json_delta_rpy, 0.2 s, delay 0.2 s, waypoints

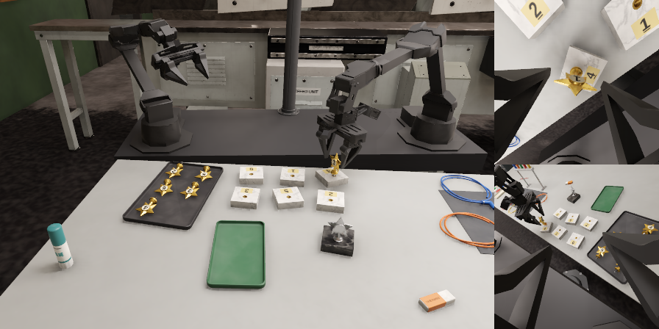R 248 -312 255, 62 56 -55, 63 -77 -8, 66. L 367 58 72, 1 -1 -100, -90 -43 -1, 66. Camera 1206 -180 526, -87 0 -49, 1 100 0

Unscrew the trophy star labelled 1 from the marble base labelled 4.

{"right": {"position": {"x": 0.1, "y": 0.3, "z": 0.3}, "rotation": {"roll": -0.2, "pitch": 0.0, "yaw": 0.1}}, "left": {"rotation": {"roll": 0.4, "pitch": -0.2, "yaw": -38.1}}}
